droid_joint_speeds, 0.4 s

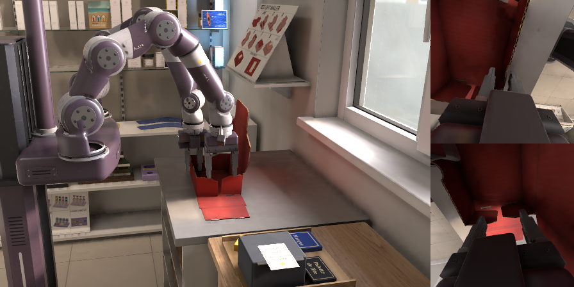R joints -13 26 29 92 -1 32 -75, 454 -102 81, 2 0 -100, 100 -3 2, 69. L joints -27 31 20 106 0 23 -64, 385 24 57, 0 0 -100, -100 2 0, 30. Torso joints 685. Base. Camera 177 -1361 598, 19 93 -31, 98 -20 1

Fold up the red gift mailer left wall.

[0.00, 0.00, 0.00, 0.00, -0.01, 0.01, 0.02, 0.26, 0.08, -0.23, -0.04, 0.14, 0.03, 0.11, -0.10, 0.59, 0.001, 0.000, 0.000, 0.000]
